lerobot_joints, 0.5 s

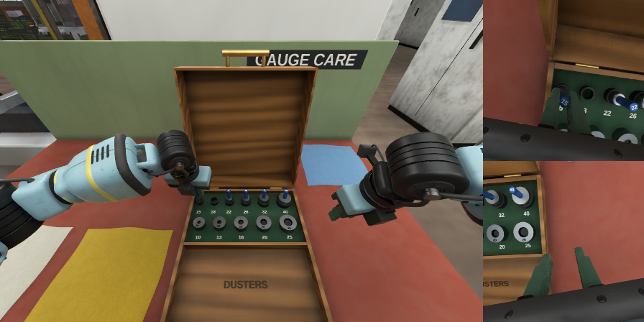R joints 123 61 -98 135 -99 81 -115, 406 -234 152, 26 4 -96, 17 -99 1, 34. L joints 95 34 -77 104 -116 90 -118, 527 137 78, 25 -2 -97, -8 -100 0, 12. Torso joints 446. Base. Head 0 41. Camera 175 0 517, 75 0 -66, 0 -100 0
{"right_j1.pos": 122.8, "right_j2.pos": 60.9, "right_j3.pos": -98.0, "right_j4.pos": 135.0, "right_j5.pos": -99.3, "right_j6.pos": 81.2, "right_j7.pos": -114.7, "right_grip.pos": 31, "left_j1.pos": 94.6, "left_j2.pos": 34.0, "left_j3.pos": -76.8, "left_j4.pos": 104.0, "left_j5.pos": -115.9, "left_j6.pos": 89.7, "left_j7.pos": -117.8, "left_grip.pos": 11, "t1.pos": 446.2, "forward.pos": 0.0, "left.pos": 0.0, "turn_left.pos": 0.0, "pan.pos": 0.1, "tilt.pos": 41.3}

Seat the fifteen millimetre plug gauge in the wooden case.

{"right_j1.pos": 122.8, "right_j2.pos": 60.9, "right_j3.pos": -98.0, "right_j4.pos": 135.0, "right_j5.pos": -99.3, "right_j6.pos": 81.2, "right_j7.pos": -114.7, "right_grip.pos": 31, "left_j1.pos": 93.6, "left_j2.pos": 34.0, "left_j3.pos": -77.4, "left_j4.pos": 103.6, "left_j5.pos": -117.0, "left_j6.pos": 88.6, "left_j7.pos": -117.9, "left_grip.pos": 0, "t1.pos": 446.2, "forward.pos": -0.2, "left.pos": -0.1, "turn_left.pos": 0.0, "pan.pos": 0.2, "tilt.pos": 41.3}
